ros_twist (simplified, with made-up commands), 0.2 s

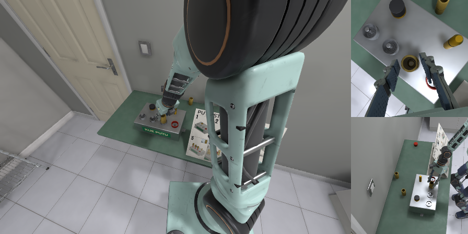R 456 231 173, 32 24 -91, 60 -80 0, 48. Camera -2 138 704, 65 3 -76, 4 -100 0

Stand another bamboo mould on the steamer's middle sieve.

twist: {linear: {x: 0.020, y: -0.007, z: 0.187}, angular: {x: 0.00, y: -0.03, z: -0.14}}
gripper: {position: 0.048}
